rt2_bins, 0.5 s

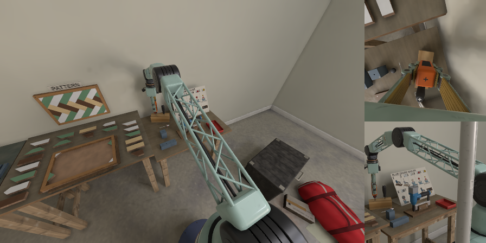R 1109 136 158, 1 1 -100, 96 -28 0, 41. Base. Head -18 41. Camera 61 184 867, 72 -23 -66, -30 -95 0

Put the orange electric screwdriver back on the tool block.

0 128 128 127 128 128 128 156 128 128 128 128 128
